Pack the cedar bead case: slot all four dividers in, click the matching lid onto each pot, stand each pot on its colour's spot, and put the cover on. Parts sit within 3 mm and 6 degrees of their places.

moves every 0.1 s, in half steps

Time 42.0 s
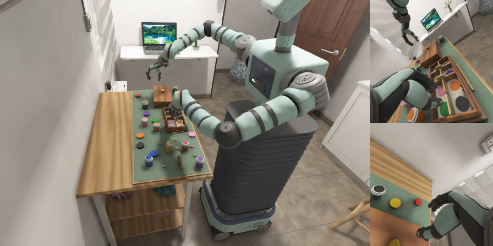C538 R463640540500600500402500522050t512508605i520571605m505571605e544569574 L498656461505600508556504417021t513477605i520444606m505444606e546610374

L514498435497464499500
L514498435496464498500
L514496435496464498500
L512498436497466499500
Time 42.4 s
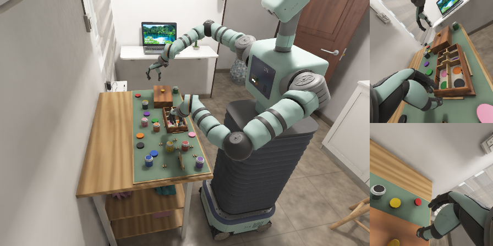C538 R463640540500600500402500522050t512508605i520571605m505571605e544569574 L501656447503600507577502436021t513477605i520444606m505444606e552611363

L512498436497466499500
L514496435497464499500
L513498433496464501500
L511498434494464499500
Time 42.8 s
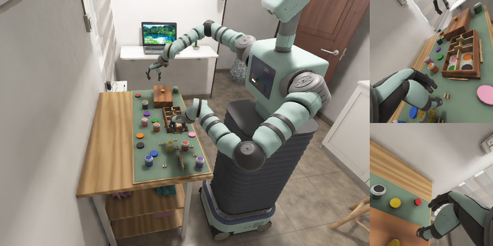C538 R463640540500600500402500522050t512508605i520571605m505571605e544569574 L503656432501600506591501459021t513477605i520444606m505444606e559612354

L512498436496464498500
L514500435497464499500
L514500435496464501500e524496474
L511500434496464501500
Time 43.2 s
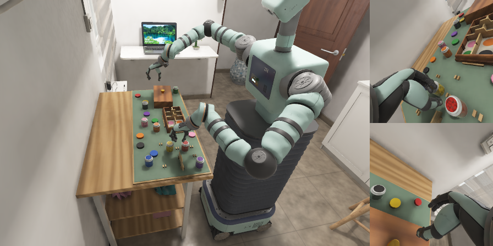C538 R463640540500600500402500522050t512508605i520571605m505571605e544569574 L505656418500600503599500486021t513477605i520444606m505444606e565612347

L512500436497464499500
L512502436496464498500
L512508439496466498500
L510510447496470501500
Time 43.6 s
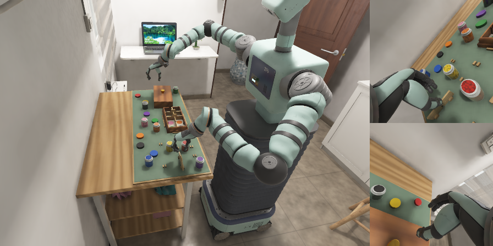C538 R463640540500600500402500522050t512508605i520571605m505571605e544569574 L507658404500600502599500513021t513477605i520444606m505444606e571612342

L507504468497482499500
hold
L502498499
L503498501498500501500
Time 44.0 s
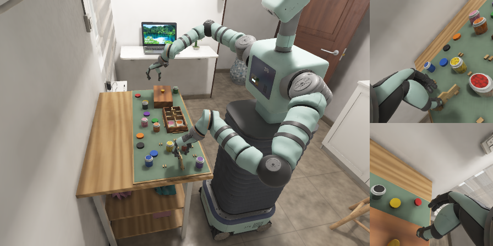C538 R463640540500600500402500522050t512508605i520571605m505571605e544569574 L508658400500600500598499521021t513477605i520444606m505444606e573613342

hold
hold
L500502500
L499508498
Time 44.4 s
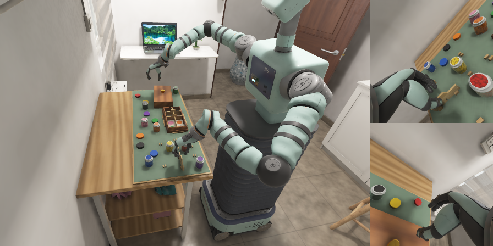C538 R463640540500600500402500522050t512508605i520571605m505571605e544569574 L508659400500600500598500521021t513477605i520444606m505444606e572613342

L502514499
L502518499
L502516499
L503512501
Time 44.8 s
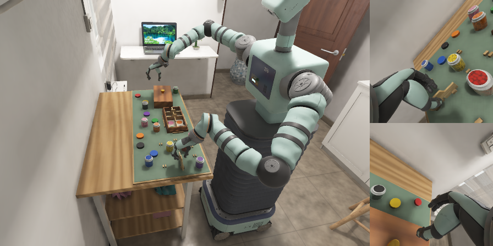C538 R463640540500600500402500522050t512508605i520571605m505571605e544569574 L508663399500600500598500521021t513477605i520444606m505444606e573615342

L503506501
hold
hold
Lt500494499i500505499m500504499
Lt500492499i500507499m500506499
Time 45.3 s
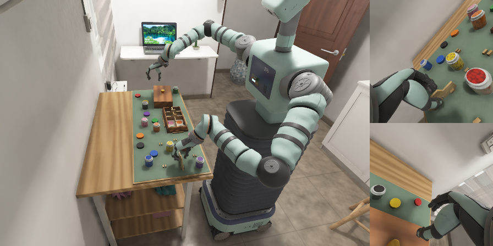C538 R463640540500600500402500522050t512508605i520571605m505571605e544569574 L508664400500600500598500521019t513476605i520445606m505444605e573616343

hold
Lt500496500i499505500m500504500
Lt500497500i500504500m500504500
Lt500497500i500504500m500504500
